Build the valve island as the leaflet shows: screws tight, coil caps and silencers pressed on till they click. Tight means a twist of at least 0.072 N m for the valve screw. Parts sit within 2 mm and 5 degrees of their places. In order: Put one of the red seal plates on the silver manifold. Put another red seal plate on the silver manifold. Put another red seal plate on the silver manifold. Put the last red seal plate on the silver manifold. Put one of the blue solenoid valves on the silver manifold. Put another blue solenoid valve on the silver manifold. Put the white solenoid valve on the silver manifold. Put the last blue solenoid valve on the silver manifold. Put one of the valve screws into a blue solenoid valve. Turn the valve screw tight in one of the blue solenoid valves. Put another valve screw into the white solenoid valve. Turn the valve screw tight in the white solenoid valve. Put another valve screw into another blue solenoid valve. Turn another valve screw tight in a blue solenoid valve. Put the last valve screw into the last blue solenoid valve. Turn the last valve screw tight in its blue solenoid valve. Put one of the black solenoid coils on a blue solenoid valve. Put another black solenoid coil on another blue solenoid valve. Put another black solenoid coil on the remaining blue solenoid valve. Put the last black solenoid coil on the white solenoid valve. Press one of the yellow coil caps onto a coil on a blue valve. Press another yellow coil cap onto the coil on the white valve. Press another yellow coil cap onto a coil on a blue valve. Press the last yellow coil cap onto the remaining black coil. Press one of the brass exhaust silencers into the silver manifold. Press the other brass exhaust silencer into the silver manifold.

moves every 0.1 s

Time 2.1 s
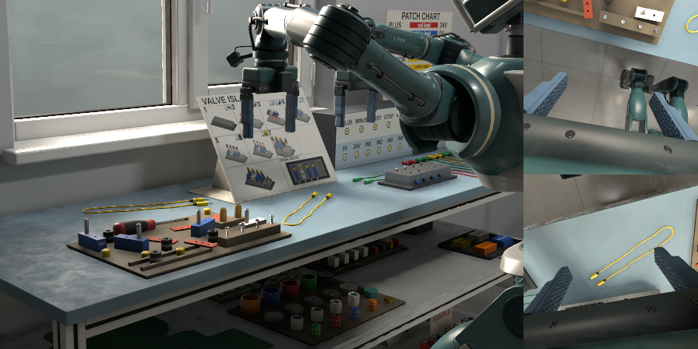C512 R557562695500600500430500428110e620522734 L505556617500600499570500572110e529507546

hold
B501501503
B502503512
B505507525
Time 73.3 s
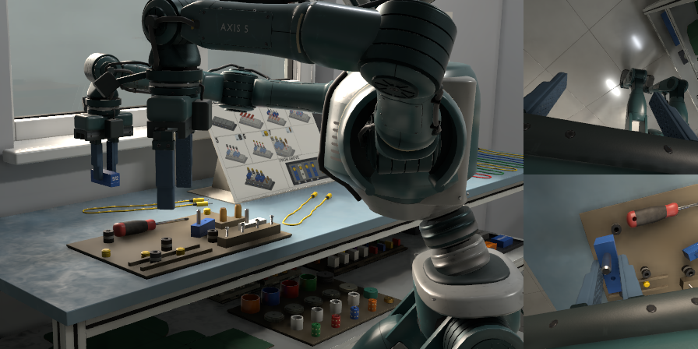C512 R425581625499600500569501572021e489539662 L474557485501600500508500600110e537507446

R551496542
R551500542
R551501542500500498500
R550501542
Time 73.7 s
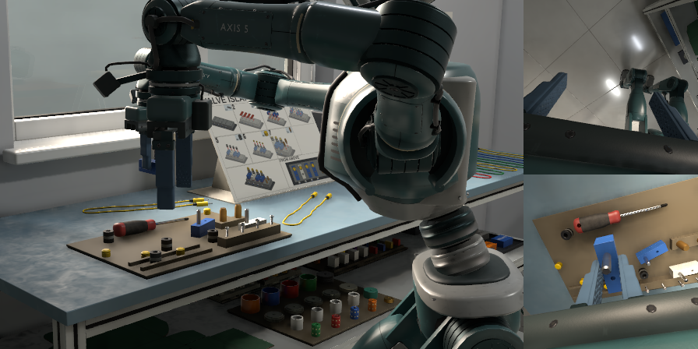C512 R447579644499600501569501572021e507541686 L474556485501600500508500600110e537507446

R551501542
R551501541
R550501541
R551501542
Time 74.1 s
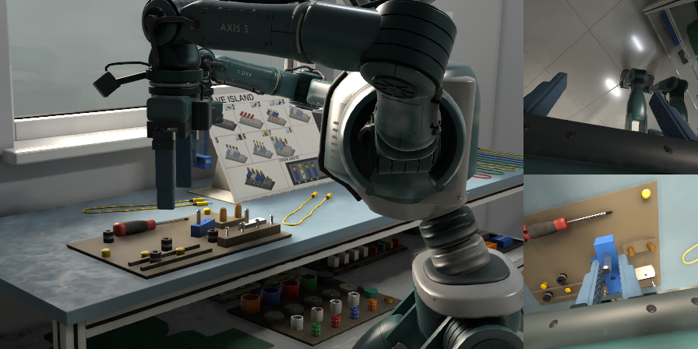C512 R469579663499600501570500572021e531542701 L474556485501600500508500600110e537507446

R551501542
R551501542499500499500
R550501542
R551501542
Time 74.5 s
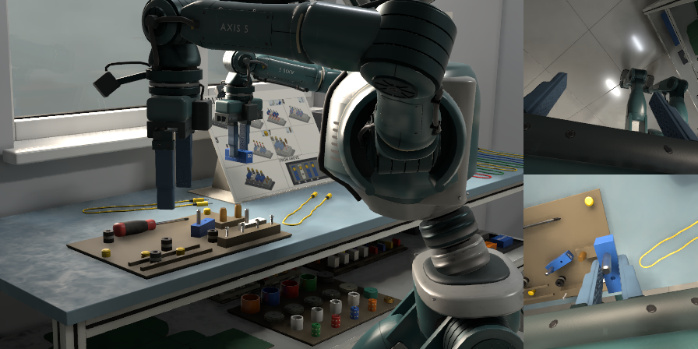C512 R488579679499600500570500572021e560540706 L474556485501600500508500600110e537507446

R550500541
R550500541e557497488
R550500541
R550500541
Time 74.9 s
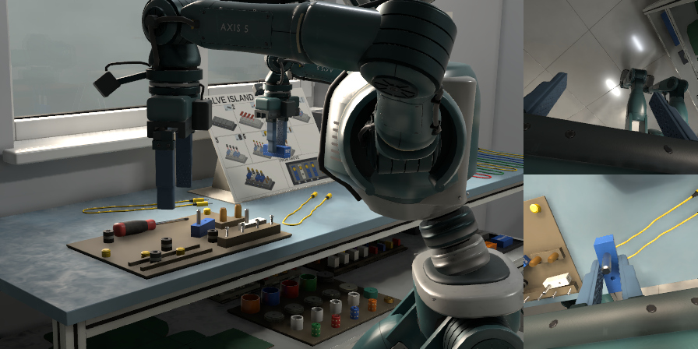C512 R513579700500600500569500572021e587538701 L474556485501600500508500600110e537507446

R551500542
R550500542e536501480
R549501541500500500500e532493479
R550500541e527489480
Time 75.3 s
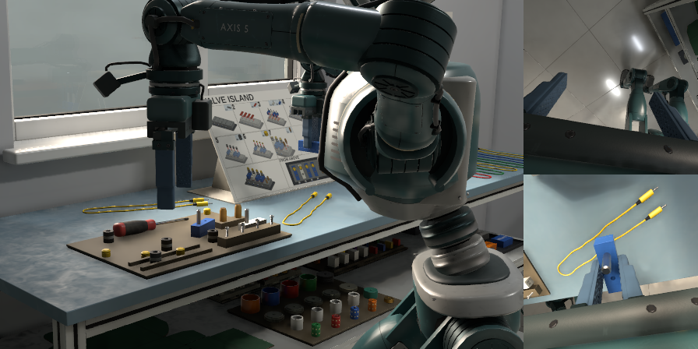C512 R535580719500600500569500572021e604536692 L474556485501600500508500600110e537507446

R549499541501500500500
R549500541
R550501541
R550500541e504500496
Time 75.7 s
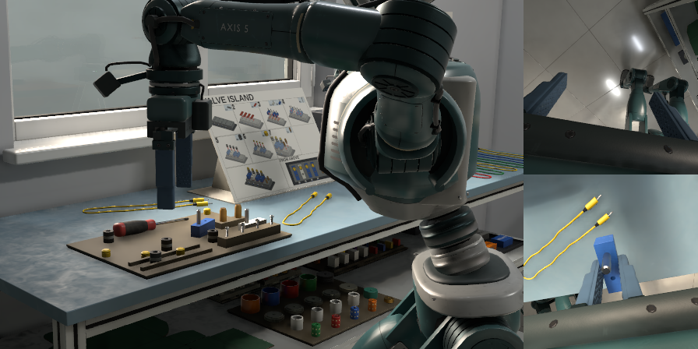C512 R557579738500600500569500572021e611534686 L474556485501600500508500600110e537507446

R550501541e500502500
R547504540e496501503
R542508536e492501507
R534511529
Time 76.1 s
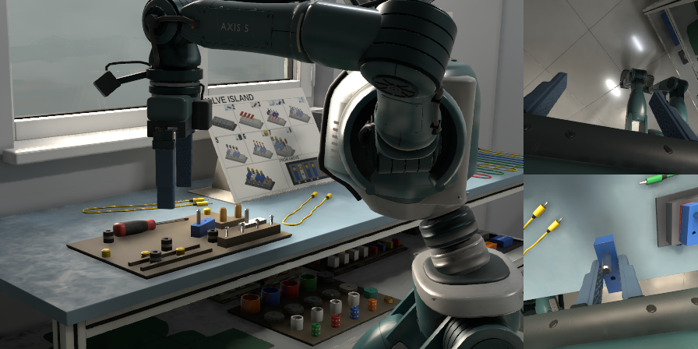C512 R578581755500600500570500572021e609535687 L474556485501600500508500600110e537507446

R520511518
R508510509
R502506504
R499502501501500500500
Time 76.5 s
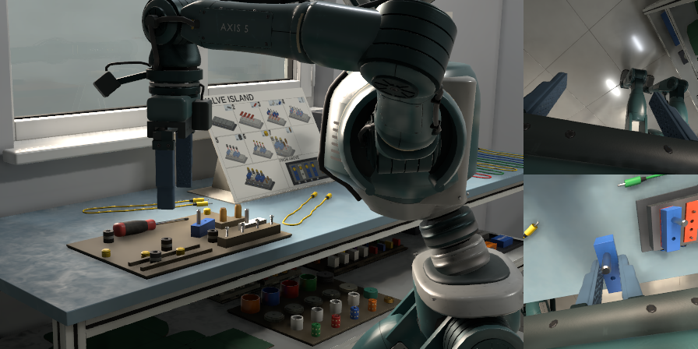C512 R584585761501600500569499572021e607536689 L474556485501600500508500600110e537507446

hold
hold
B499499500
B497496500
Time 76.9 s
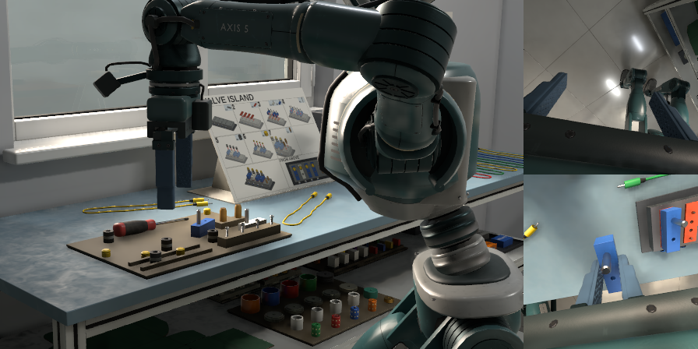C512 R584585761501600501570499572021e608536689 L474557485501600500508500600110e537507446

B493491500
B487484500
B482478500
B479474500
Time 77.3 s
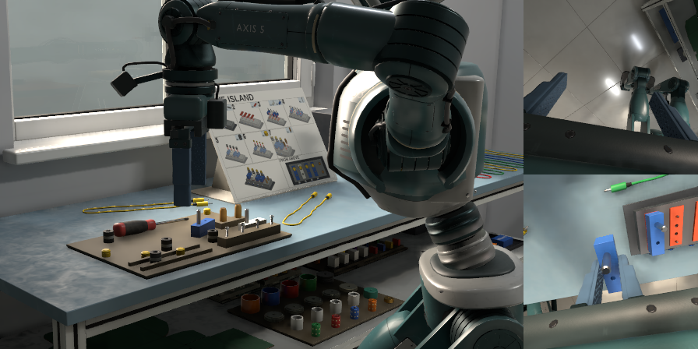C512 R590585767501600501570499572021e614536695 L480557491501600500508500600110e543507452

B476470500
B474468500
B473466501
B473467501
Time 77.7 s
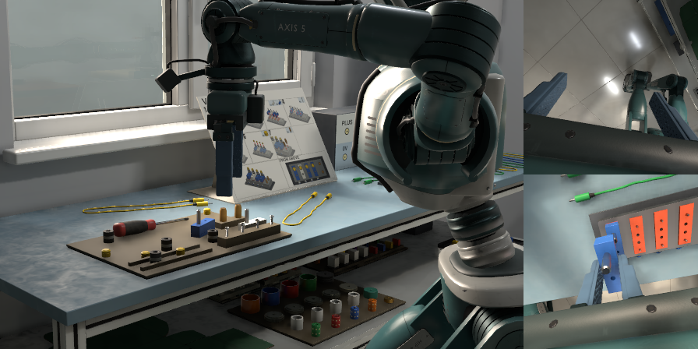C512 R602585780500600501569499572021e626536708 L492556504501600500508500600110e556507465

B475469500
B478472500
B481476500
B486482500
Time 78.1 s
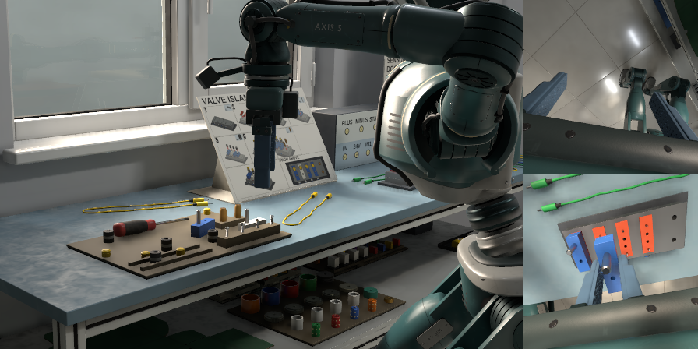C512 R612585791500600501569499572021e637536720 L503556515501600500508500600110e567507477

B491489500
B495495500
hold
hold
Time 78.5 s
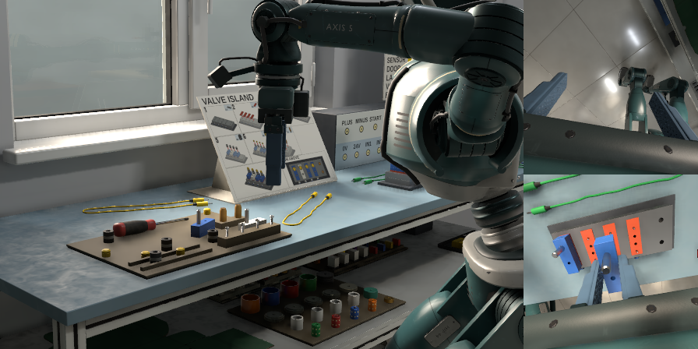C512 R616585795500600501569499572021e640536723 L507556519501600500508500600110e570507480

hold
hold
hold
R501510500
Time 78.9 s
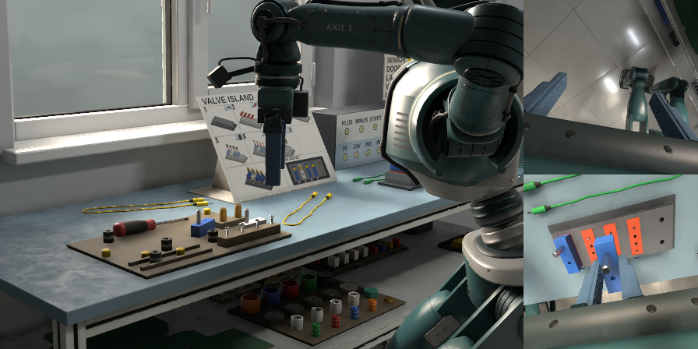C512 R616586795500600501569499572021e640536723 L506556519501600500508500600110e570507480

R502520501501500499500
R502525501
R502525501
R501522500
